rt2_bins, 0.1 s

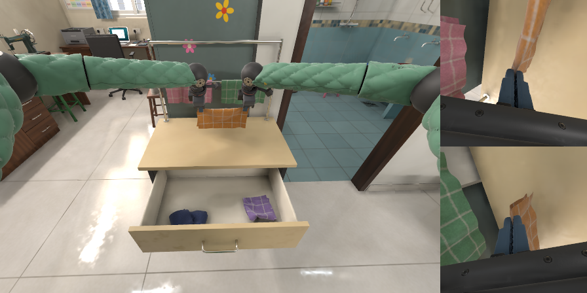R 939 -118 951, 44 1 -90, -90 -2 -44, 2. L 931 95 950, 44 1 -90, -90 -3 -44, 2. Base. Head 0 39. Camera 151 0 1361, 77 0 -64, 0 -100 0

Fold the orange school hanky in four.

0 127 128 126 128 128 128 255 127 128 126 128 128 128 252 128 128 128 128 128
